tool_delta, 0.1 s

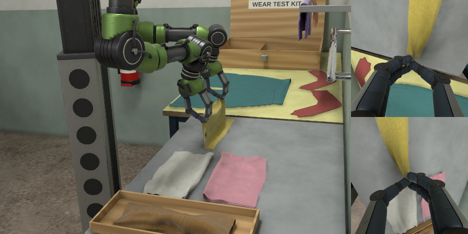R 71 499 1378, 34 93 -12, 88 -36 -31, 0, tips 0 -8 145, 12 4 146, -12 4 146. L 155 499 1620, 34 93 -11, -88 36 31, 0, tips 0 8 143, 12 -3 146, -12 -4 145. Base. Camera 1405, -2 34 94, 100 5 0

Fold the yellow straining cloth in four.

R500469513506500500500t500521488i500483491m500483491 L500531513494500500500t500483491i500516492m500515492 B500500500
